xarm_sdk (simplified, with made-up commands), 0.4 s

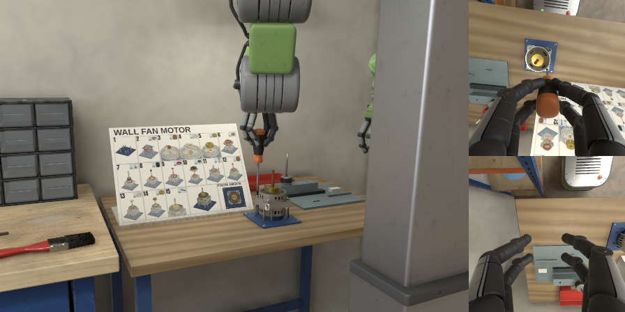R 457 -403 206, 0 0 -100, 0 100 0, 48, tips 19 -32 146, 18 32 147, -18 32 147, -18 -32 147. L 561 -40 235, 0 0 -100, -8 100 0, 7, tips 18 13 146, 18 -11 146, -18 -10 146, -18 12 146. Base. Camera -519 538 423, 89 -41 -19, -42 -91 1
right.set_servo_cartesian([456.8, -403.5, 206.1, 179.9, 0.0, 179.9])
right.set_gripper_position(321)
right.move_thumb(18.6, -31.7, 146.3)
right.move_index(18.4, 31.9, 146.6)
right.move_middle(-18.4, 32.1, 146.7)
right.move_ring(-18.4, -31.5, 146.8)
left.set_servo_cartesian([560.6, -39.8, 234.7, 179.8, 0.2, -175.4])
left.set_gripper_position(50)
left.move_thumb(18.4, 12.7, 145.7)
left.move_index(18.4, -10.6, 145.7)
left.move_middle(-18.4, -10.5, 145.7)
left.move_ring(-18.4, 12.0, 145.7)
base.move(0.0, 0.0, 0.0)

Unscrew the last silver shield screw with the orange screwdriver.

right.set_servo_cartesian([457.4, -403.5, 205.6, 179.9, -0.1, 179.9])
right.move_index(18.4, 32.0, 147.3)
right.move_middle(-18.4, 31.4, 146.6)
right.move_ring(-18.4, -31.6, 146.8)
left.set_servo_cartesian([561.3, -40.0, 231.8, 179.9, 0.2, -123.3])
left.set_gripper_position(0)
left.move_thumb(16.9, 3.4, 141.7)
left.move_index(20.4, 6.3, 137.8)
left.move_middle(-16.4, 6.5, 137.7)
left.move_ring(-16.4, -9.0, 135.7)
base.move(-0.1, 0.0, 0.0)
